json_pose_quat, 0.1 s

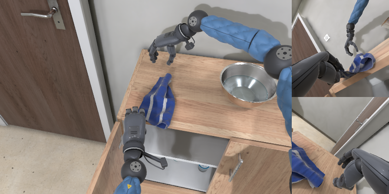R 689 -571 873, 7 1 -100, 97 23 7, 41, tips 17 18 123, 26 76 125, 6 75 124, -15 76 121. L 636 -318 824, 43 -66 -62, -34 51 -79, 0, tips 17 -49 120, 25 -59 124, 6 -51 122, -13 -52 121. Camera 339 95 1513, 36 -55 -75, -85 -52 -2
{"right": {"position": [0.689, -0.571, 0.873], "rotation": [0.023, 0.618, 0.785, 0.025], "gripper": 0.041, "thumb": [0.017, 0.018, 0.123], "index": [0.026, 0.076, 0.125], "middle": [0.006, 0.075, 0.124], "ring": [-0.015, 0.076, 0.121]}, "left": {"position": [0.636, -0.318, 0.824], "rotation": [0.124, -0.259, 0.861, -0.420], "gripper": 0.000, "thumb": [0.017, -0.049, 0.120], "index": [0.025, -0.059, 0.124], "middle": [0.006, -0.051, 0.122], "ring": [-0.013, -0.052, 0.121]}}

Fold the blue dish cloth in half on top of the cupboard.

{"right": {"gripper": 0.042, "ring": [-0.016, 0.076, 0.121]}, "left": {"position": [0.635, -0.319, 0.829], "thumb": [0.021, -0.068, 0.109], "index": [0.023, -0.040, 0.116], "middle": [0.006, -0.046, 0.120], "ring": [-0.013, -0.051, 0.121]}}
